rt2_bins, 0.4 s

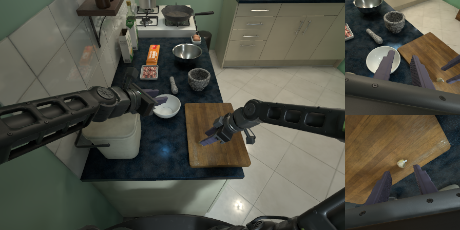R 464 -153 75, 21 46 -87, -87 49 5, 46. L 518 37 269, 68 -49 -55, -66 -73 -16, 33. Camera 49 -2 705, 66 -1 -75, -2 -100 0

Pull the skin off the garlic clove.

0 131 135 116 128 127 128 168 128 128 128 128 128 128 177
